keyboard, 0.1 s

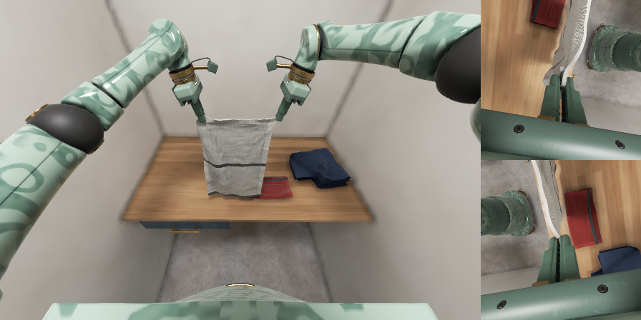R 131 284 478, -26 96 -1, -1 1 100, 2. L -128 287 476, 22 97 -2, 0 -2 -100, 5. Base. Head 0 46. Camera 1616, 0 72 70, 100 0 0

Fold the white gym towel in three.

R> x2 L> x1
